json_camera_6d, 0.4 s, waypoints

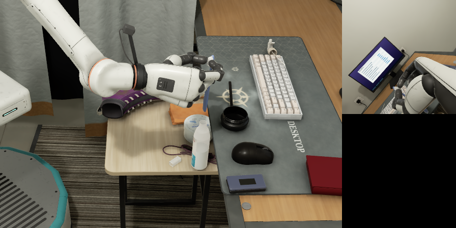R 101 -132 1339, 60 -34 72, 78 46 -44, 0, tips 24 51 155, 26 78 158, 9 64 90, -14 60 80, -31 60 72. Camera 1097, 4 -78 -62
{"arm": {"position": [0.101, -0.132, 1.339], "rotation": [0.182, -0.824, -0.537, 0.776, 0.456, -0.436], "gripper": 0.000, "thumb": [0.024, 0.051, 0.155], "index": [0.026, 0.078, 0.158], "middle": [0.009, 0.064, 0.090], "ring": [-0.014, 0.060, 0.080], "little": [-0.031, 0.060, 0.072]}}

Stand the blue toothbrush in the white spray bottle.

{"arm": {"position": [0.108, -0.124, 1.355], "rotation": [0.184, -0.851, -0.492, 0.741, 0.449, -0.500], "gripper": 0.001, "thumb": [0.025, 0.062, 0.151], "index": [0.028, 0.068, 0.152], "middle": [0.009, 0.064, 0.090], "ring": [-0.014, 0.061, 0.079], "little": [-0.031, 0.060, 0.072]}}
